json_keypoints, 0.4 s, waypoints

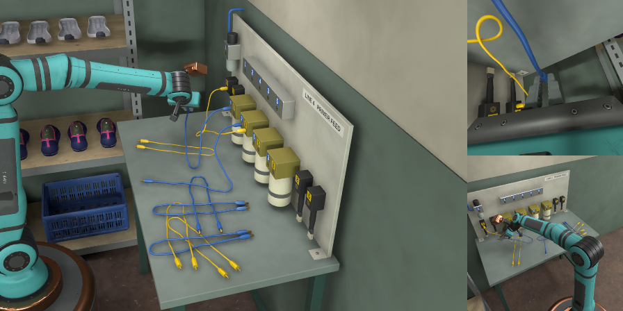R 739 228 124, 33 63 -71, -88 47 1, 11. Camera 278 -1407 983, 31 79 -53, 93 -35 2
{"arm": {"points": [699.3, 152.8, 208.7, 752.4, 220.6, 123.6, 724.8, 235.3, 123.9]}}

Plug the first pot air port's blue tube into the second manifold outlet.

{"arm": {"points": [714.3, 59.2, 294.3, 790.0, 97.3, 208.7, 778.8, 114.1, 208.7]}}
